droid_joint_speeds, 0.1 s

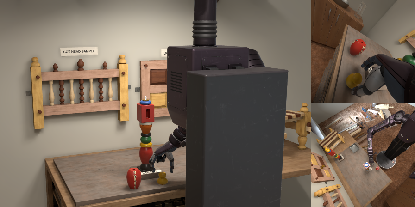R joints 47 41 -78 89 65 -37 -12, 479 -82 76, 0 0 -100, 54 84 0, 57, tips 13 5 105, 19 75 106, 5 74 105, -8 33 56, -18 33 51. Torso joints 858. Base. Camera -898 576 631, 89 -41 -19, -42 -91 0

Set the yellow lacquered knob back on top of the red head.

[-0.16, -0.17, -0.05, -0.40, 0.12, 0.25, -0.31, 0.35, -0.001, 0.045, 0.000, 0.000, -0.030, 0.000, 0.000, -0.041, 0.001, 0.000, 0.000, 0.000, 0.000, 0.000, 0.000, 0.000, 0.000, 0.000, 0.00]
